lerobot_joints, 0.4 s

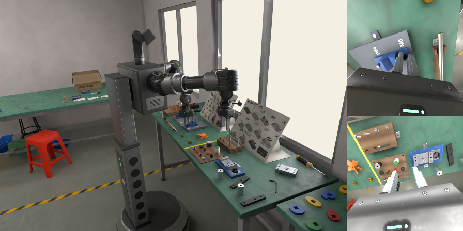R joints 116 70 -122 130 -78 2 -22, 363 -433 217, 0 0 -100, -17 -98 0, 41. L joints 89 5 -126 104 -55 -10 -125, 420 77 49, 0 0 -100, -75 66 0, 12. Torso joints 811. Base. Camera -528 -1410 810, 46 81 -36, 86 -51 -7
{"right_j1.pos": 116.0, "right_j2.pos": 70.2, "right_j3.pos": -122.5, "right_j4.pos": 130.5, "right_j5.pos": -78.5, "right_j6.pos": 1.5, "right_j7.pos": -21.9, "right_grip.pos": 37, "left_j1.pos": 88.6, "left_j2.pos": 4.8, "left_j3.pos": -125.9, "left_j4.pos": 104.4, "left_j5.pos": -55.0, "left_j6.pos": -9.8, "left_j7.pos": -124.7, "left_grip.pos": 11, "t1.pos": 811.2, "forward.pos": 0.0, "left.pos": 0.0, "turn_left.pos": 0.0}

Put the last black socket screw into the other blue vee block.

{"right_j1.pos": 116.0, "right_j2.pos": 70.1, "right_j3.pos": -122.5, "right_j4.pos": 130.5, "right_j5.pos": -78.6, "right_j6.pos": 1.7, "right_j7.pos": -21.9, "right_grip.pos": 37, "left_j1.pos": 89.9, "left_j2.pos": 3.8, "left_j3.pos": -128.5, "left_j4.pos": 104.4, "left_j5.pos": -52.2, "left_j6.pos": -8.8, "left_j7.pos": -159.5, "left_grip.pos": 25, "t1.pos": 810.3, "forward.pos": 0.0, "left.pos": 0.0, "turn_left.pos": 0.0}
